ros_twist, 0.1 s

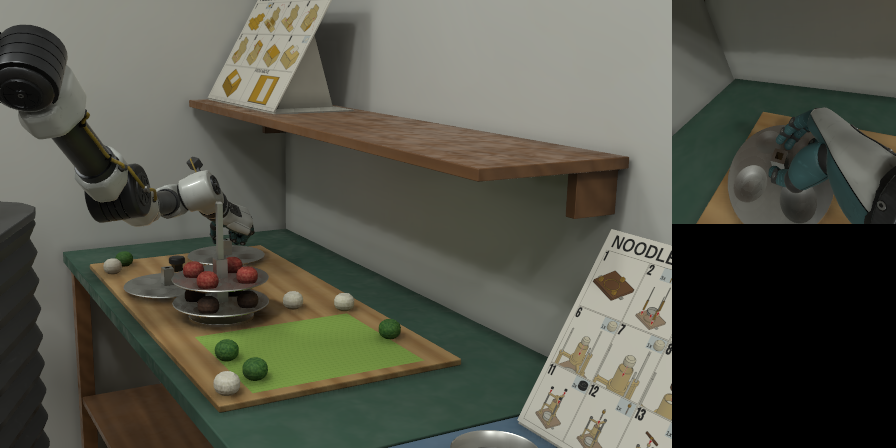R 699 -409 63, 57 26 -78, 42 -91 0, 32, tips 15 23 125, 24 70 126, 6 70 125, -10 40 66, -21 39 59. Base. Camera -1296 -576 540, 98 -4 -22, -4 -100 1

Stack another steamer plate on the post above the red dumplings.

twist: {linear: {x: 0.010, y: 0.002, z: -0.035}, angular: {x: 0.00, y: 0.00, z: 0.00}}
gripper: {position: 0.024}
thumb: {thumb_x: 0.000, thumb_y: 0.012, thumb_z: 0.000}
index: {index_x: 0.000, index_y: -0.014, index_z: 0.000}
middle: {middle_x: 0.000, middle_y: -0.012, middle_z: 0.000}
ring: {ring_x: 0.000, ring_y: 0.000, ring_z: 0.000}
little: {little_x: 0.000, little_y: 0.000, little_z: 0.000}
cmd_vel: {linear: {x: 0.000, y: 0.000}, angular: {z: 0.00}}
